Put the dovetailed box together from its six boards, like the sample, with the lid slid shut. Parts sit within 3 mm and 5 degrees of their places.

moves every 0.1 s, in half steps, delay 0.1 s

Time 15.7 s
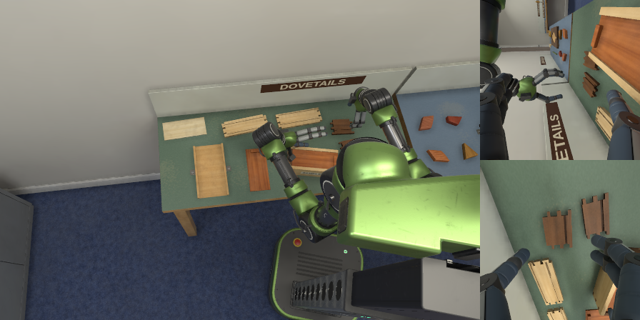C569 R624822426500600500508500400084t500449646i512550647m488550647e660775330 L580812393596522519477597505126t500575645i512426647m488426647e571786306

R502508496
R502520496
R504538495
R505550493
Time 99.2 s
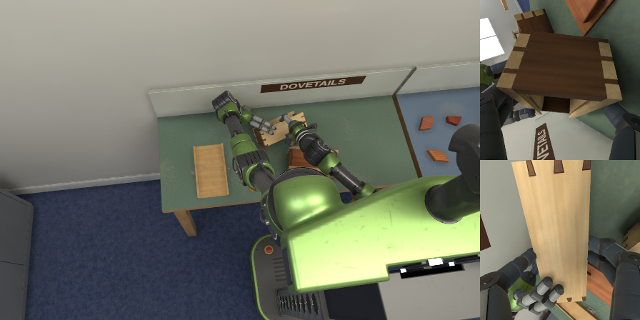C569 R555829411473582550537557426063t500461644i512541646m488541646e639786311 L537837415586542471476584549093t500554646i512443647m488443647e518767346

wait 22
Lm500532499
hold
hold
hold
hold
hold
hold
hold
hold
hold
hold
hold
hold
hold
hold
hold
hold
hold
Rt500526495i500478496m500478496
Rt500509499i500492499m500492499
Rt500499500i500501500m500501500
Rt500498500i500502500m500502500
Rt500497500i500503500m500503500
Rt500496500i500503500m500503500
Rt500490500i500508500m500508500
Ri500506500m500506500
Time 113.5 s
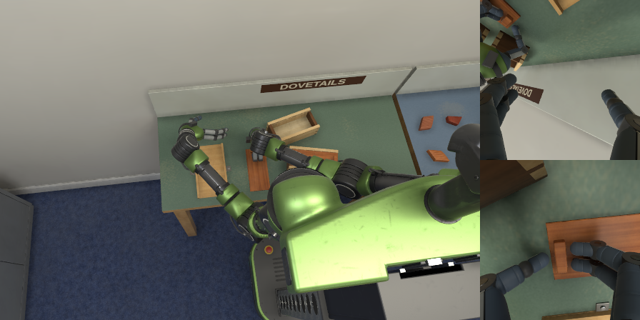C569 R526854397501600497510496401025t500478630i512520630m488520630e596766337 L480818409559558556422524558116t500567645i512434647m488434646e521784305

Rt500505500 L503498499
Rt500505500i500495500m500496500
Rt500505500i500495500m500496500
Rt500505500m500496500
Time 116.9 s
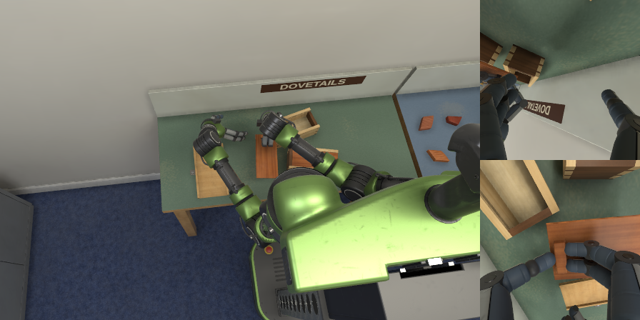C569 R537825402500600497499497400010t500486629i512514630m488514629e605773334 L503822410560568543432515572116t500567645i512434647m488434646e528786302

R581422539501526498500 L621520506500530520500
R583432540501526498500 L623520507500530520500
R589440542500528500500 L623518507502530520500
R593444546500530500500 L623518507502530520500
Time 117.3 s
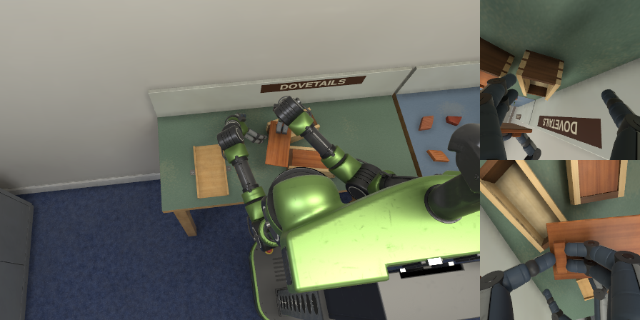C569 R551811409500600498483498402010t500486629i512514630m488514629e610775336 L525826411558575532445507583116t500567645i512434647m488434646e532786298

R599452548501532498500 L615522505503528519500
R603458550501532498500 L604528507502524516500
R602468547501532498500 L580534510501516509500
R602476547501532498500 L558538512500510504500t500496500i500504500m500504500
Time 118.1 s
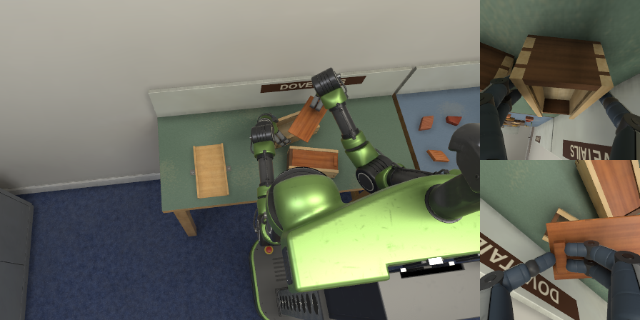C569 R587801427499600498445498416010t500486629i512514630m488514629e620775344 L552839415553582521462501592105t500561646i512438647m488439647e534786300

R603516550501534498500 L510512502t500503500i500499500
R601524549503532499500 Lt500505499
R602534547503532499500
R598542546503532499500
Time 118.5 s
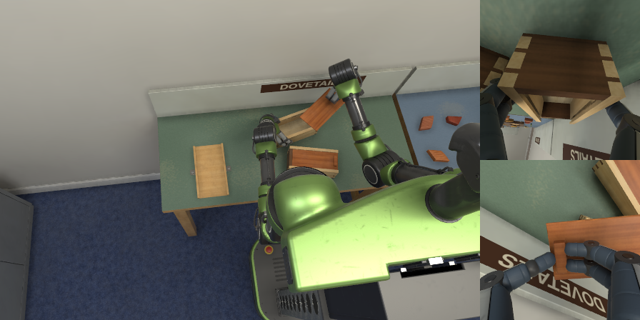C569 R603803435500600499431499428010t500486629i512514630m488514629e625774348 L554842416553582522462500592107t500563646i512438647m488438647e535786301

R592550543501530498500
R583556540501526498500
R576570536503524499500
R568582533503522499500
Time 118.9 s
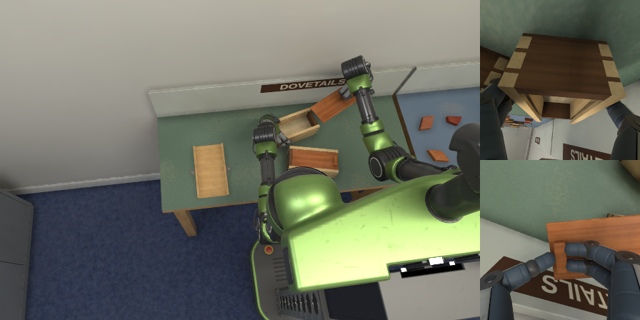C569 R622814445500600499418500443010t500486629i512514630m488514629e630773353 L554842416553582522462500592108t500564645i512438647m488438647e535786301

R560592528503520499500
R549594523501518498500
R533586514503514499500
R517568507502508501500
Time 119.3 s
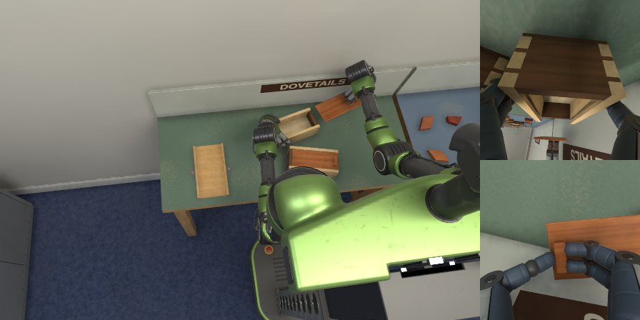C569 R632830450501600500411501454010t500486629i512514630m488514629e633771357 L554842416553582522462500592108t500564645i512438647m488438647e535786301

R503544499502504501500
R495524496
R493510495
hold
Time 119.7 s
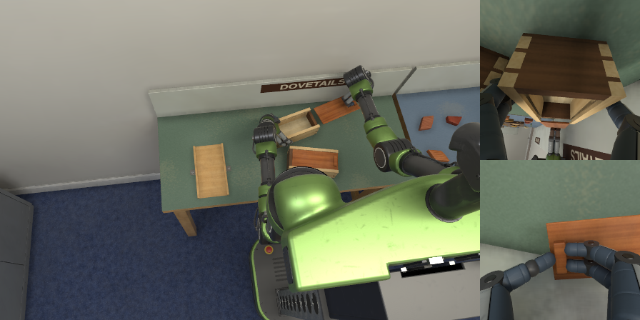C569 R633839451501600500410501457010t500486629i512514630m488514629e634769359 L554842416553582522462500592108t500564645i512438647m488438647e535786301

hold
hold
R497498497
R493498495
R490498493
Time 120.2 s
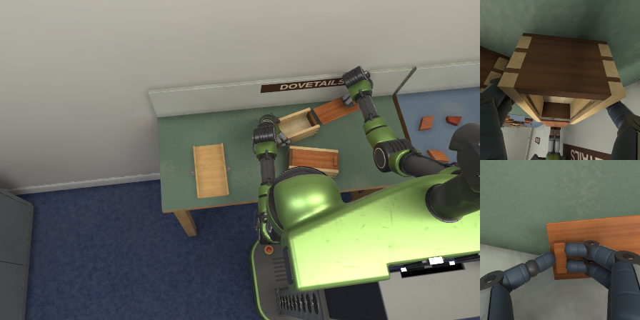C569 R632839450501600500410501457010t500486629i512514630m488514629e633769359 L554842416553582522462500592108t500564645i512438647m488438647e535786301

R492498494
R493498495499500497500
hold
R498498499500500500500
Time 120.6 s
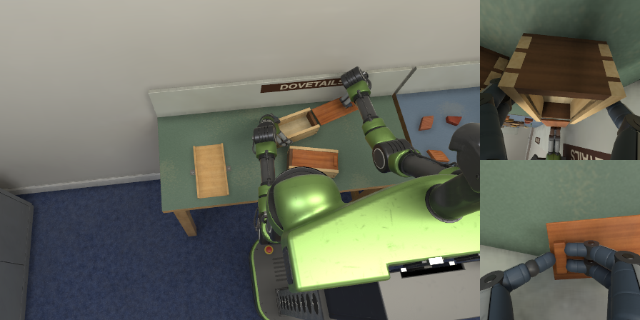C569 R631839450502600500410502457010t500486629i512514630m488514629e633770358 L554841415553582522462500592108t500564645i512438647m488438647e535786301

hold
hold
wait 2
R498498495
R494498493
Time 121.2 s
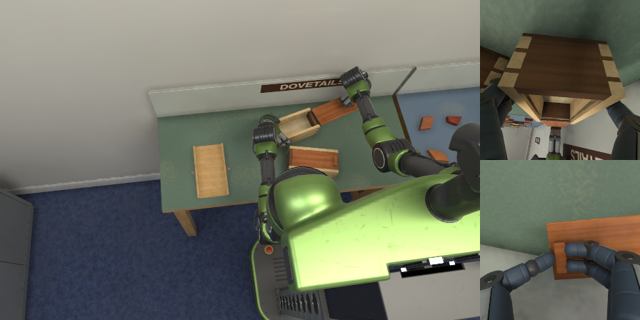C569 R631839450501600500410501457010t500486629i512514630m488514629e633769358 L554842416553582522462500592108t500564645i512438647m488438647e535786301

R492498492
R492498494
R493498497
R494498498500502500500
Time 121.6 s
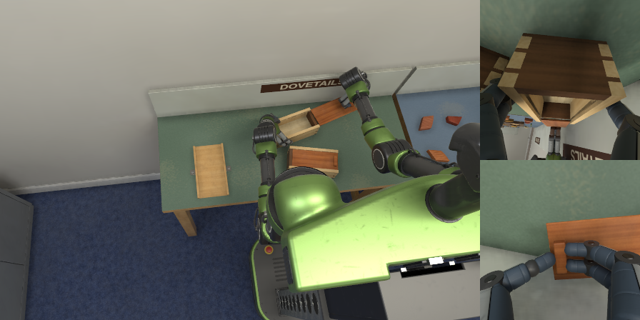C569 R629839449501600500410501457010t500486629i512514630m488514629e632770358 L554842416553582522462500592108t500564645i512438647m488438647e535786301

R494498493500504500500
R494498489500504500500
R494496484500504500500t500519485i500486493
R494498484500506500500
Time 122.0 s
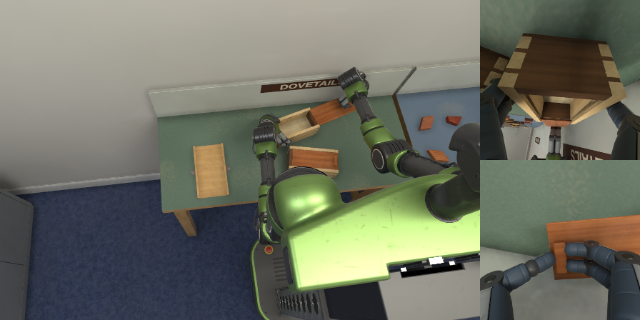C569 R628839449501600500409501458010t500486629i512514630m488514629e632770358 L554842416553582522462500592108t500564645i512438647m488438647e535786301

R494498484500506500500
R493498486
R495498491500502500500
R498498495
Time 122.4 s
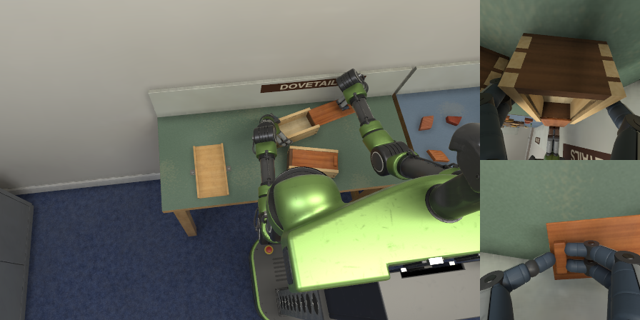C569 R627839446502600500408502461010t500486629i512514630m488514629e631771356 L554841415553582522462500592108t500564645i512438647m488438647e535786301

hold
hold
Lt500494501i500507500m500507500
L500498500i500510500m500510500
Lt500495500
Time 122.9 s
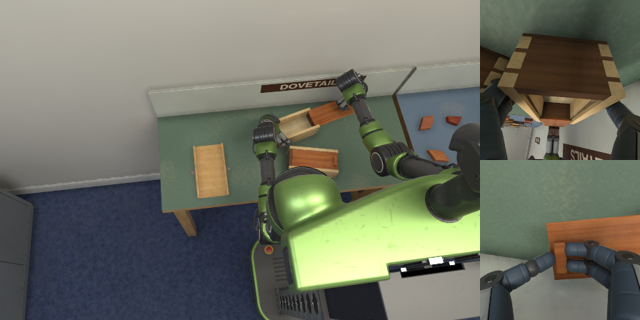C569 R627839446502600500408502461010t500486629i512514630m488514629e631771356 L554842416553582522462500592106t500563645i512439647m488439647e535786301

R499498497 Lt500496500i500499500m500499500
R490498493 Li500501500m500502500
R477498488 Lt500485501i500511501m500511501
R458498480 Lt500473500i500523500m500523500
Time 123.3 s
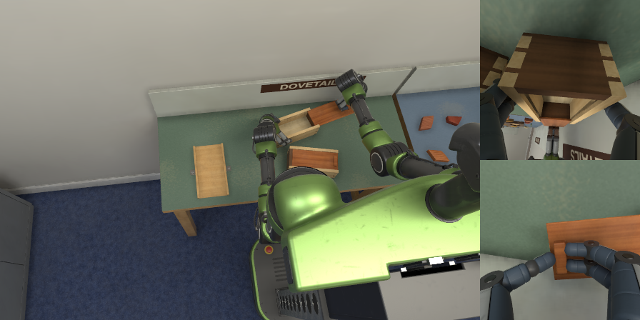C569 R626839445502600500408502462010t500486629i512514630m488514629e631771356 L554842416553582522462500592097t500558646i512443647m488444647e535786301

R444498474 Lt500464497i500530499m500530499
R431498469
R426498464 Lt500464496i500531498m500531498
R425498466 Lt500467497i500530498m500530498
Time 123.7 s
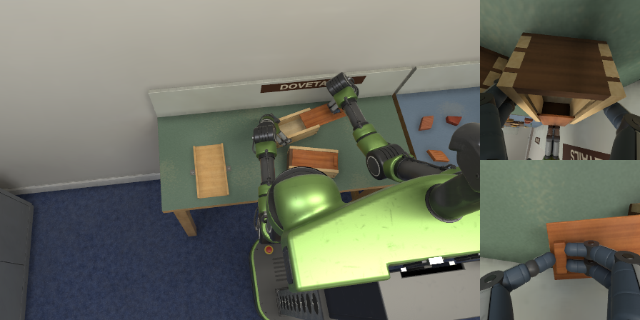C569 R615839441502600500408502462010t500486629i512514630m488514629e628772354 L554842416553582522462501592093t500555645i512445647m488445647e535786301

R425498466499502502500 Lt500469498i500529499m500529499
R425498466 Lt500470498i500527499m500527499
R423498465 Lt500472499i500526499m500526499
R423498465 Lt500473499i500525499m500525499
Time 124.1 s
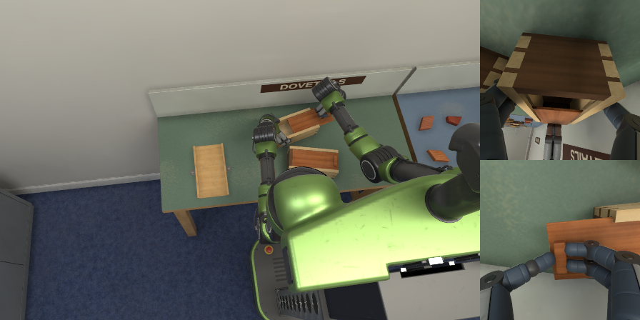C569 R602839435501600500407501462010t500486629i512514630m488514629e623772351 L554842416553582521462501592093t500555645i512445647m488445647e535786301

R427498467
R442498473 Lt500474499i500524499m500524499
R458498480
R473498486
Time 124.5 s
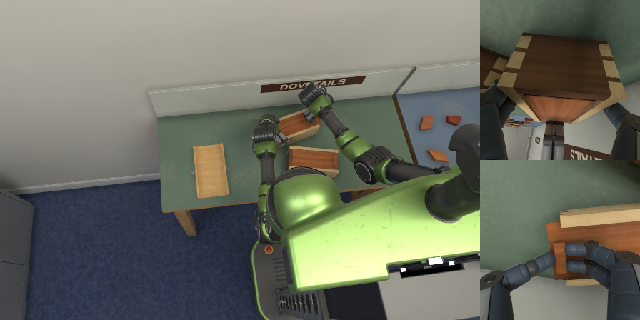C569 R589839430501600500407501462010t500486629i512514630m488514629e617771350 L554842416553582521462501592093t500555645i512445647m488445647e535786301

R482498490 Lt500475500i500522500m500523500
Lm500522500
Lt500476500i500521500
Lm500521500
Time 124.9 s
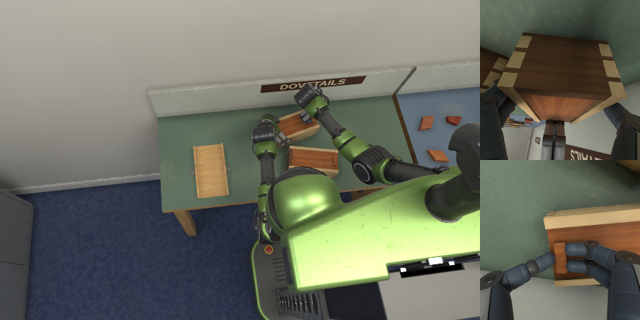C569 R586839429501600500407501462010t500486629i512514630m488514629e616770350 L553842416553582521462501592093t500556645i512445647m488445647e535786301

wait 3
Rt500515489i500489495m500489495 Lt500482500i500516500m500516500
Rt500506497i500496499m500496499 Lt500494501i500505501m500505501
R501496498t500499500i500501500m500501500 Lt500501500i500499500m500499500
Rt500498500i500502500m500502500 Lt500502500i500498500m500498500
Rt500496500i500504500m500504500 Lt500503500i500497500m500497500
Rt500495500i500505500m500505500 Lt500504500i500496500m500496500
Rt500492500i500507500m500507500 Lt500510500i500491500m500491500
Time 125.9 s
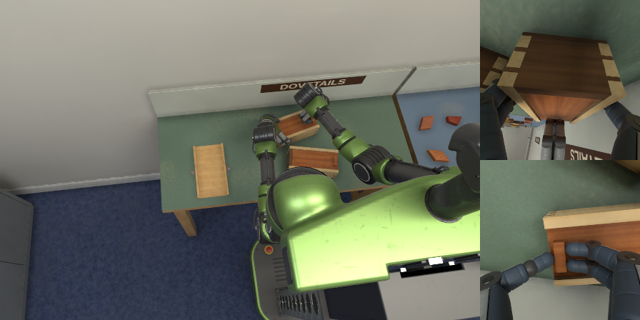C569 R586839429501600500407501462016t500483629i512516630m488516630e616770350 L553841416553582522462500592100t500559645i512442647m488442647e535786301

Rt500494500 Lt500508500i500493500m500493500
Rm500504500 Lt500505500
Ri500502501m500502501
hold
hold
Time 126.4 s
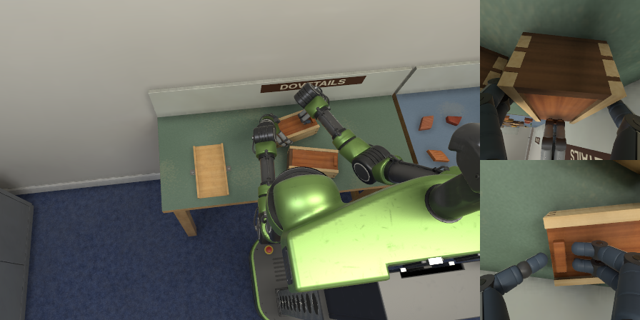C569 R586839429501600500407501462029t500476629i512522630m488522630e616770350 L553841416553582522462500592115t500567645i512435647m488434647e535786301

R502496496
R502488496
R503478497t500496500i500504500m500504500 L499496497
R504462500t500492500i500508500m500508500 L495490496
R508450501t500496500i500504500m500504500 L490478493
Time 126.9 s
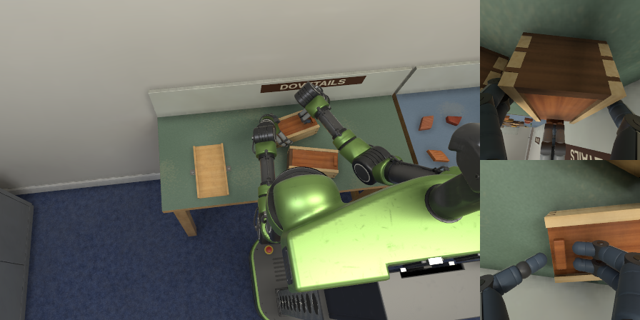C569 R586836429501600500407501462033t500474629i512524631m488524631e616770350 L553841416553582522462500592116t500567645i512434647m488434647e535786301

R517440505t500493501i500507501m500507501 L484460491
R527436509 L479442489
R532436511t500496501 L481428490
R534440512 L482422490
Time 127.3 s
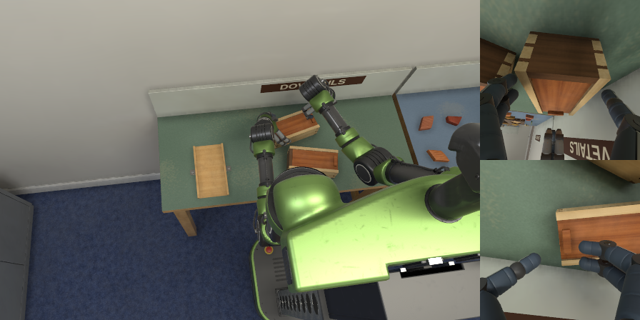C569 R589826430501600500407501462047t500467630i512531632m488532632e617771349 L550834414553582522462500592116t500567645i512434647m488434647e534786300

R529452508 L481424490
R522466505 L473428486
R513482501 L469436485
L469444485
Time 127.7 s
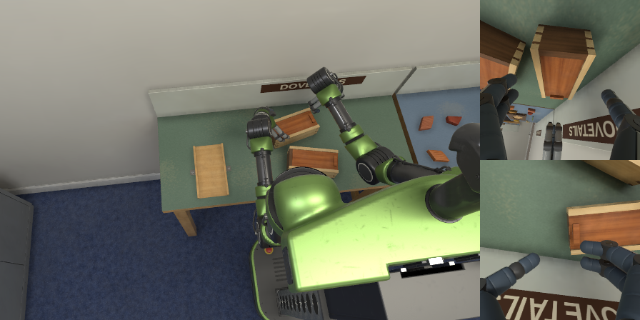C569 R594818432501600500407501462049t500466630i512532632m488533632e619771350 L546821413553582522462500592116t500567645i512434647m488434647e534786299

L477456488
L484468491
L492480494
hold
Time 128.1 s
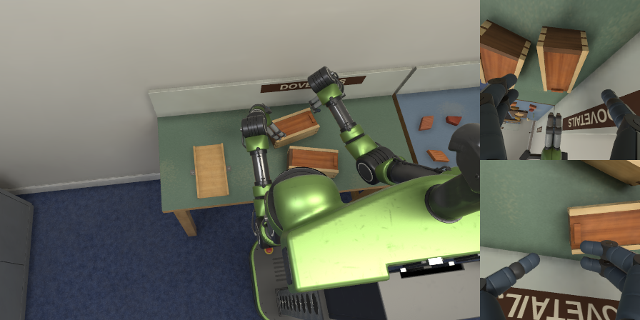C569 R594818432501600500407501462049t500466630i512532632m488533632e619771350 L542814411553582522462500592116t500567645i512434647m488434647e534786299

hold
R501498498
hold
hold
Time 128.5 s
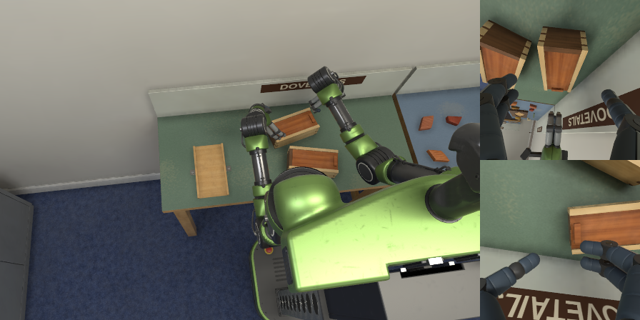C569 R594818432501600500407501462049t500466630i512532632m488533632e619771350 L541813411553582522462500592116t500567645i512434647m488434647e534786299

hold
hold
hold
hold
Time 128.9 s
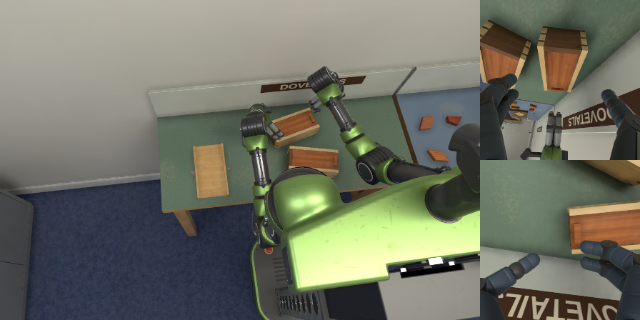C569 R594818432501600500407501462049t500466630i512532632m488533632e619771350 L541813411553582522462500592116t500567645i512434647m488434647e534786299

done
